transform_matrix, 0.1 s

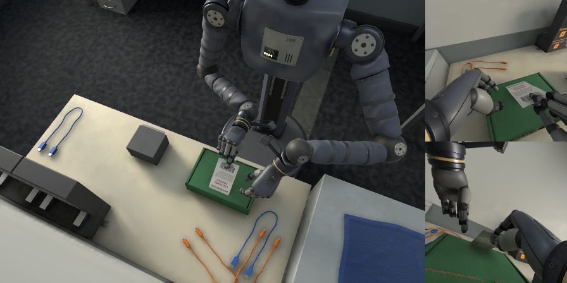R 476 -42 135, 86 4 -50, 50 -14 85, 0, tips 15 41 124, 17 51 125, 6 45 63, -10 43 56, -22 42 51. L 517 35 125, -1 -53 -85, -100 1 0, 15, tips 15 -26 124, 15 -68 126, 7 -44 74, -10 -40 66, -22 -39 59. Base. Camera 837 98 1082, -40 -21 -89, -40 91 -4
right matrix: 0.030 0.502 0.864 0.476 0.990 -0.136 0.044 -0.042 0.140 0.854 -0.501 0.135; gripper: 0.000; thumb: 0.015 0.041 0.124; index: 0.017 0.051 0.125; middle: 0.006 0.045 0.063; ring: -0.010 0.043 0.056; little: -0.022 0.042 0.051
left matrix: -0.003 -1.000 -0.007 0.517 -0.847 0.007 -0.532 0.035 0.532 0.004 -0.847 0.125; gripper: 0.015; thumb: 0.015 -0.026 0.124; index: 0.015 -0.068 0.126; middle: 0.007 -0.044 0.074; ring: -0.010 -0.040 0.066; little: -0.022 -0.039 0.059
base: 0.000 0.000 0.000

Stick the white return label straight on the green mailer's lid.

right matrix: 0.030 0.500 0.865 0.466 0.988 -0.144 0.049 -0.042 0.149 0.854 -0.499 0.109; thumb: 0.020 0.052 0.120; index: 0.018 0.038 0.120; middle: 0.006 0.045 0.062; ring: -0.010 0.043 0.055; little: -0.021 0.041 0.052
left matrix: -0.003 -1.000 -0.006 0.519 -0.847 0.006 -0.532 0.025 0.532 0.004 -0.847 0.117; middle: 0.006 -0.044 0.073; ring: -0.010 -0.040 0.065; little: -0.021 -0.039 0.059
